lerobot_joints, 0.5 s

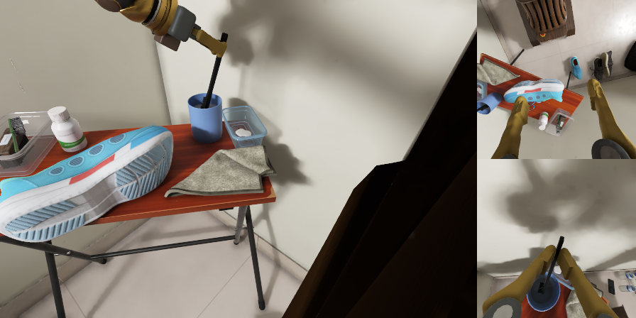R joints 101 -15 -35 67 -20 -55 -60, 523 -451 209, -20 -81 -56, -97 24 0, 5. L joints 113 10 70 94 112 73 -103, 430 -8 309, 0 0 -100, 0 100 0, 100. Torso joints 312. Camera 142 -65 364, 48 -59 -65, -76 -64 1
{"right_j1.pos": 100.6, "right_j2.pos": -14.8, "right_j3.pos": -35.0, "right_j4.pos": 67.3, "right_j5.pos": -20.2, "right_j6.pos": -54.8, "right_j7.pos": -60.0, "right_grip.pos": 5, "left_j1.pos": 113.4, "left_j2.pos": 9.9, "left_j3.pos": 69.6, "left_j4.pos": 94.4, "left_j5.pos": 111.8, "left_j6.pos": 73.3, "left_j7.pos": -102.8, "left_grip.pos": 100, "t1.pos": 312.0}

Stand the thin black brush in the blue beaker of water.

{"right_j1.pos": 92.0, "right_j2.pos": -13.6, "right_j3.pos": -34.8, "right_j4.pos": 59.1, "right_j5.pos": -20.1, "right_j6.pos": -56.4, "right_j7.pos": -56.1, "right_grip.pos": 0, "left_j1.pos": 113.4, "left_j2.pos": 9.9, "left_j3.pos": 69.6, "left_j4.pos": 94.4, "left_j5.pos": 111.9, "left_j6.pos": 73.3, "left_j7.pos": -102.8, "left_grip.pos": 100, "t1.pos": 312.0}
